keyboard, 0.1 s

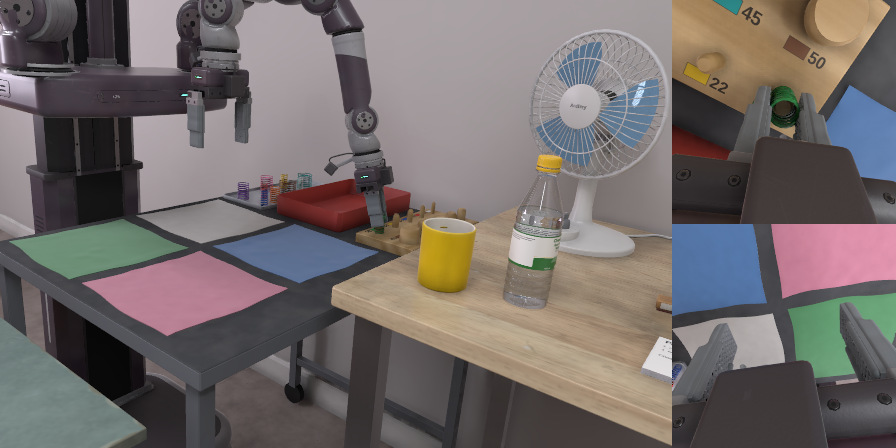R -199 176 1042, 0 100 0, -62 0 -78, 94. L 122 367 1235, 25 96 -8, -32 0 -95, 24. Base. Camera 421, 2 30 95, 100 -7 0

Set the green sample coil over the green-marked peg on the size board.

L> z15
